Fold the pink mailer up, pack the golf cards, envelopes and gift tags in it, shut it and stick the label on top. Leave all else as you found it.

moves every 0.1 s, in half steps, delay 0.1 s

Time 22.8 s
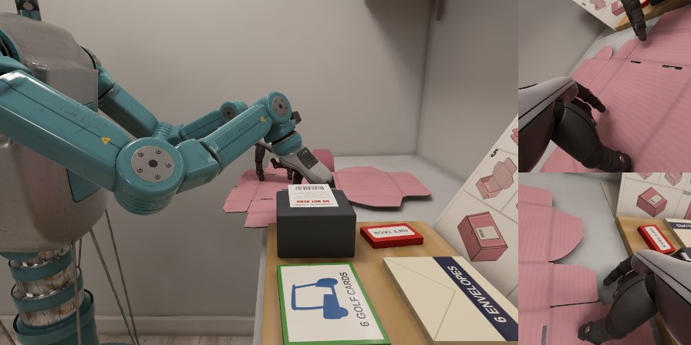C516 R527564420503592538573524436047t515505625i515589626m506544574e458531366 L509565473516598492411518542049t515497624i515409625m506457574e417545513

R505500514503500500500 L498510504496500491500
R507500527
R508500539503500500500
R508500541 L500512500
R506500533502502499500 L503512500500500503500
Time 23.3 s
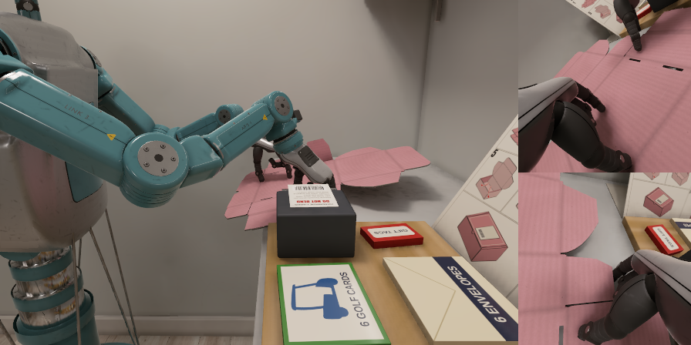C516 R529564427503592540572526436048t515505625i514591625m506544574e459529372 L509565473520598491412522542051t515499624i515409625m506457574e415546514

R505500524 L503512500503500508500
R503500518i501497500 L504514499507500513500t501497500
R501498514 L505514496507500517500
R499498513i501496500 L505514496507498517500t501496501
R500498510 L505512496507498517500t501495501
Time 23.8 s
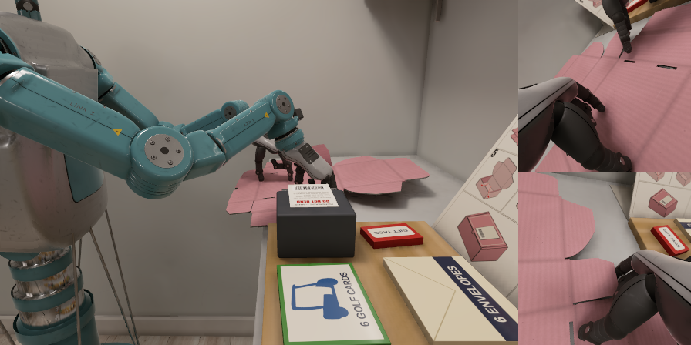C516 R530564430504591541572526435048t515505625i515591625m506543574e460528375 L509566473508600497410509542052t514500624i515409625m506457574e421542512

R500496510 L503512498508500519500t502495501i500501501
R500492510500498500500i501497501m500500501 L504512499507500517500t502494501
R501482509500494497500 L502510499504500512500
R503474510499488496500t500501500i500497501e510488493 Lt501497500i500503500
R506468518494478499500i500499500 Lt500493500i500509500m500500497
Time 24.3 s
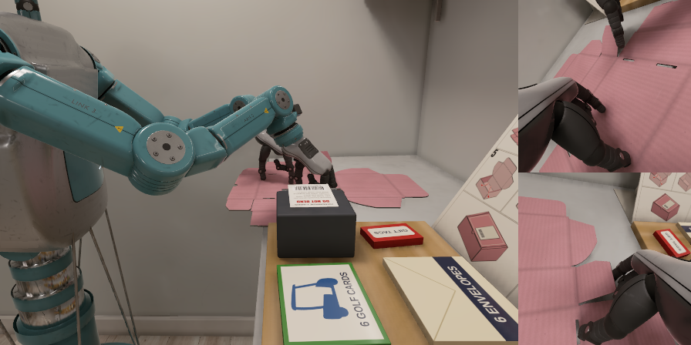C516 R530559433503591540576524440046t515505625i515587626m506543575e461526375 L510566473498600501409498542045t516493625i515410626m506457574e426539510

R510466527488470501500i500501500 L498514501502500503500t500487500i501515500
R512476541481458504500t500503500i500498500m500500499 Lt500505500i501499500m500500501
R511492546474448504500t501513500i501487500m500500497 Li501496500
R511508546471442504500t501525497i502475497e513440549 Lt500510499i501494499
R510522545472440503500t502529495i503471495m500500497e511438549 Li501494499
